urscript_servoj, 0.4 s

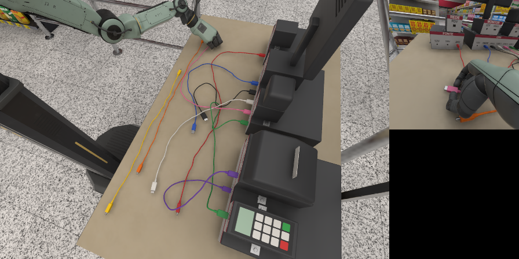R joints 31 35 52 -41 -63 106, 654 -482 -2, 42 -23 -88, -45 -89 1, 6, tips 23 38 128, 24 74 130, 8 52 89, -14 48 80. Torso joints 654. Base. Camera -219 -719 679, 42 20 -89, 35 -94 -5
servoj([0.5436, 0.6190, 0.9099, -0.7096, -1.0991, 1.8524])
rq_move(242)
set_thumb([0.023, 0.038, 0.128])
set_index([0.024, 0.074, 0.130])
set_middle([0.008, 0.052, 0.089])
set_ring([-0.014, 0.048, 0.080])
set_torso([0.654])
set_base([0.000, 0.000, 0.0000])

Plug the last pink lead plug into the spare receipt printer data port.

servoj([0.5458, 0.6214, 0.8947, -0.7160, -1.0912, 1.8574])
rq_move(255)
set_thumb([0.023, 0.046, 0.124])
set_index([0.025, 0.064, 0.126])
set_middle([0.008, 0.052, 0.087])
set_ring([-0.014, 0.048, 0.077])
set_base([0.000, 0.000, -0.0002])
